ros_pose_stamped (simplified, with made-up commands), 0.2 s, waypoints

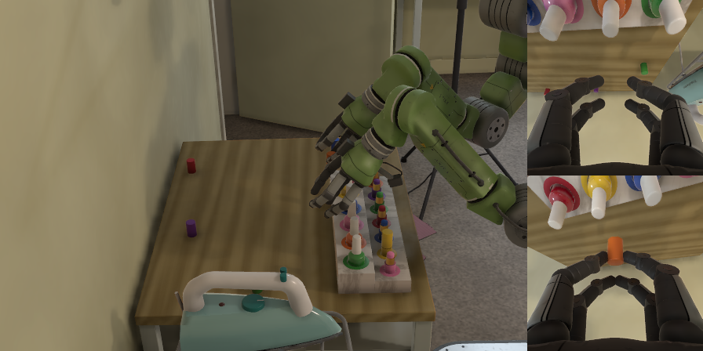R 487 -47 166, 62 -14 -77, 23 97 1, 15, tips 19 -15 147, 18 17 147, -18 6 143, -18 -6 143. L 500 133 154, 62 -5 -78, 8 100 0, 29, tips 18 23 146, 18 -23 147, -18 -22 147, -18 22 147. Base. Camera 530 1343 946, 6 -85 -52, -100 -4 -5
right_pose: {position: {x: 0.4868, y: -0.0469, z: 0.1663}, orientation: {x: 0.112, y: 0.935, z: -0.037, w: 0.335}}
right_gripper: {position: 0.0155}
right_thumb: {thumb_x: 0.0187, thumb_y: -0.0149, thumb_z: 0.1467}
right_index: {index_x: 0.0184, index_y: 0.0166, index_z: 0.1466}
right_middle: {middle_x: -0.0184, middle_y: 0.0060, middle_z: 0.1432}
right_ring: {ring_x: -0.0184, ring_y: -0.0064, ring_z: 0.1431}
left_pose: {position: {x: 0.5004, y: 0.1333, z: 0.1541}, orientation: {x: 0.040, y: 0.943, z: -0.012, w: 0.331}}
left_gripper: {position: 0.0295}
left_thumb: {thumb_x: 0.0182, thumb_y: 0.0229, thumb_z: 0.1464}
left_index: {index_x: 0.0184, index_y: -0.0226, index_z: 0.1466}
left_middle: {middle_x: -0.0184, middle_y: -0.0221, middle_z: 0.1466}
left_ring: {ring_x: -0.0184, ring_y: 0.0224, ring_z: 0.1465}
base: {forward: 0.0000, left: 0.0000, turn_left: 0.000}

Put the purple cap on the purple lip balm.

right_pose: {position: {x: 0.4479, y: -0.0783, z: 0.1663}, orientation: {x: 0.121, y: 0.935, z: -0.044, w: 0.331}}
right_gripper: {position: 0.0009}
right_thumb: {thumb_x: 0.0187, thumb_y: -0.0023, thumb_z: 0.1416}
right_index: {index_x: 0.0184, index_y: 0.0016, index_z: 0.1406}
right_middle: {middle_x: -0.0184, middle_y: 0.0020, middle_z: 0.1412}
right_ring: {ring_x: -0.0184, ring_y: -0.0017, ring_z: 0.1410}
left_pose: {position: {x: 0.5511, y: 0.1151, z: 0.1441}, orientation: {x: 0.029, y: 0.943, z: -0.011, w: 0.332}}
left_gripper: {position: 0.0307}
left_index: {index_x: 0.0184, index_y: -0.0225, index_z: 0.1465}
left_middle: {middle_x: -0.0184, middle_y: -0.0224, middle_z: 0.1467}
left_ring: {ring_x: -0.0184, ring_y: 0.0227, ring_z: 0.1466}
base: {forward: -0.0001, left: 0.0001, turn_left: 0.000}
